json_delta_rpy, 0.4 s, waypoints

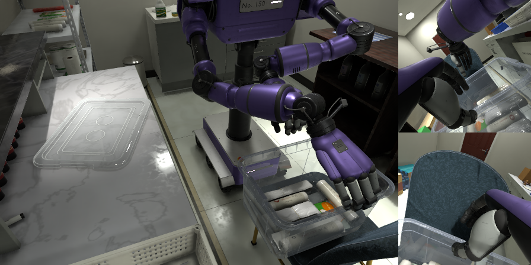R 1089 -123 828, 14 29 -95, 99 -4 14, 68, tips 27 34 218, 37 129 219, 7 129 219, -22 130 213, -48 134 191. L 697 -151 835, 50 0 -87, -87 0 -50, 68, tips 26 -34 218, 37 -129 219, 7 -129 219, -22 -130 213, -48 -134 191. Camera 1514 -821 1565, -76 25 -60, 33 94 -3

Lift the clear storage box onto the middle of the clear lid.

{"right": {"position": {"x": 2.4, "y": -2.3, "z": -36.9}, "rotation": {"roll": 0.1, "pitch": 0.0, "yaw": 0.0}, "grip": 0.32, "thumb": {"thumb_x": 0.2, "thumb_y": 7.7, "thumb_z": 0.0}, "index": {"index_x": 0.0, "index_y": -6.2, "index_z": 0.0}, "middle": {"middle_x": 0.0, "middle_y": -8.9, "middle_z": 0.0}, "ring": {"ring_x": 0.0, "ring_y": -8.9, "ring_z": 0.0}, "little": {"little_x": -1.0, "little_y": -8.7, "little_z": 0.0}}, "left": {"position": {"x": 13.3, "y": -1.2, "z": -36.5}, "grip": 0.32, "thumb": {"thumb_x": 0.1, "thumb_y": -7.7, "thumb_z": 0.0}, "index": {"index_x": 0.0, "index_y": 6.2, "index_z": 0.0}, "middle": {"middle_x": 0.0, "middle_y": 8.8, "middle_z": 0.0}, "ring": {"ring_x": 0.0, "ring_y": 8.8, "ring_z": 0.0}, "little": {"little_x": 0.0, "little_y": 7.0, "little_z": 0.0}}}
